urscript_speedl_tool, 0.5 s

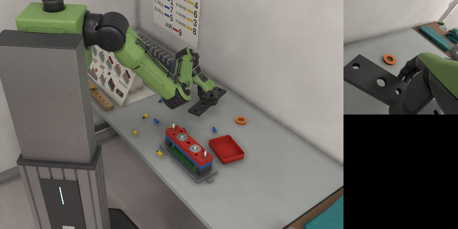R 182 1002 1447, 9 100 4, 79 -4 -61, 52, tips 15 13 124, 23 80 125, 6 81 125, -10 43 56. Base. Camera 1085, 1 60 80, 100 -2 0

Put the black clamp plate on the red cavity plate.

speedl(in_tool([0.069, -0.083, -0.110, 0.09, -0.02, -0.65]), a=5)
rq_move(157)
set_thumb([0.000, 0.004, 0.000])
set_index([0.000, -0.003, 0.000])
set_middle([0.001, -0.002, -0.001])
set_ring([0.000, 0.000, 0.000])
set_base([0.000, 0.000, 0.000])
